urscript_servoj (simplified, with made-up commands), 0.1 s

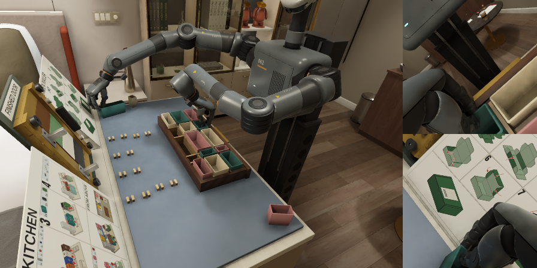R joints 88 54 -112 48 138 -34 -24, 763 -384 68, 2 0 -100, 95 30 2, 1, tips 17 36 124, 24 54 125, 6 53 125, -13 40 66. L joints 76 22 -68 96 118 -99 -96, 365 -77 74, -4 0 -100, 99 -11 -4, 0, tips 17 -38 123, 24 -54 125, 6 -52 124, -14 -43 56. Torso joints 664. Base. Camera 826 704 632, -41 -72 -56, -89 45 7
right: servoj([1.5422, 0.9395, -1.9485, 0.8326, 2.4099, -0.5981, -0.4229])
right: rq_move(253)
right: set_thumb([0.017, 0.036, 0.124])
right: set_index([0.024, 0.054, 0.125])
right: set_middle([0.006, 0.053, 0.125])
right: set_ring([-0.013, 0.040, 0.066])
left: servoj([1.3322, 0.3839, -1.1947, 1.6688, 2.0579, -1.7316, -1.6699])
left: rq_move(255)
left: set_thumb([0.017, -0.038, 0.123])
left: set_index([0.024, -0.054, 0.125])
left: set_middle([0.006, -0.052, 0.124])
left: set_ring([-0.014, -0.043, 0.056])
set_torso([0.664])
set_base([0.000, 0.000, 0.0000])

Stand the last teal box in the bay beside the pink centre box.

right: servoj([1.5601, 0.9531, -1.9538, 0.8494, 2.4024, -0.6061, -0.4109])
right: rq_move(255)
right: set_thumb([0.019, 0.052, 0.118])
right: set_index([0.024, 0.049, 0.122])
right: set_middle([0.006, 0.046, 0.121])
right: set_ring([-0.013, 0.040, 0.063])
left: servoj([1.3310, 0.3838, -1.1961, 1.6705, 2.0562, -1.7298, -1.6690])
left: rq_move(254)
left: set_thumb([0.019, -0.052, 0.119])
left: set_index([0.023, -0.046, 0.122])
left: set_middle([0.006, -0.046, 0.121])
set_base([0.000, 0.000, 0.0003])
